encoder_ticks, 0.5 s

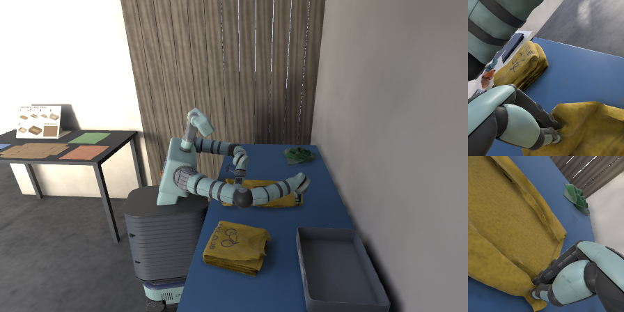R joints 91 65 -59 62 138 -81 -33, 694 -281 28, 6 -1 -100, 39 92 2, 0, tips 11 32 105, 18 40 105, 3 41 106. L joints 107 9 -61 87 109 -75 12, 375 -241 56, -1 -5 -100, 29 95 -5, 0, tips 12 -31 105, 18 -41 105, 3 -40 105. Torso joints 91. Base. Camera 202 -1407 848, 13 90 -42, 99 -15 -2
3085,2791,1372,2753,3623,1132,1671,0,11,32,105,18,40,105,3,41,106,3267,2149,1353,3040,3292,1192,2181,0,12,-31,105,18,-41,105,3,-40,105,91,0,0,2048

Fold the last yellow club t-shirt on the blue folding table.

3100,2785,1366,2747,3619,1119,1686,0,18,70,82,15,16,90,5,26,97,3273,2180,1368,3066,3321,1178,2188,0,18,-71,82,14,-16,89,5,-27,97,91,0,0,2048
